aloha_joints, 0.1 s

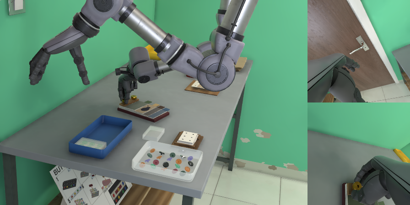R joints -6 -5 76 -45 -62 84, 384 -319 48, -1 0 -100, 40 -92 -1, 17, tips 15 31 124, 22 63 125, 5 63 125, -12 42 58, -27 38 53. L joints 11 5 116 4 -89 2, 506 290 317, 0 0 -100, -100 0 0, 96, tips 15 12 123, 26 -105 124, 5 -106 125, -16 -106 122, -40 -102 103. Torso joints 742. Base. Camera 297 1235 626, -2 -94 -35, -100 0 6
[0.185, 0.082, 2.020, 0.074, -1.559, 0.037, 1.00, 0.015, 0.012, 0.123, 0.026, -0.105, 0.124, 0.005, -0.106, 0.125, -0.016, -0.106, 0.122, -0.040, -0.102, 0.103, -0.097, -0.091, 1.319, -0.778, -1.074, 1.472, 0.18, 0.015, 0.031, 0.124, 0.022, 0.063, 0.125, 0.005, 0.063, 0.125, -0.012, 0.042, 0.058, -0.027, 0.038, 0.053, 0.742, 0.000, 0.000, 0.000]

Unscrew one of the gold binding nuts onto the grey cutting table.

[0.185, 0.081, 2.020, 0.072, -1.558, 0.036, 1.00, 0.015, 0.012, 0.123, 0.026, -0.105, 0.124, 0.005, -0.106, 0.125, -0.016, -0.106, 0.122, -0.040, -0.102, 0.103, -0.200, -0.024, 1.441, -0.580, -0.801, 0.987, 0.03, 0.016, 0.045, 0.120, 0.021, 0.056, 0.123, 0.005, 0.056, 0.123, -0.012, 0.042, 0.056, -0.027, 0.038, 0.052, 0.742, 0.000, 0.000, 0.000]
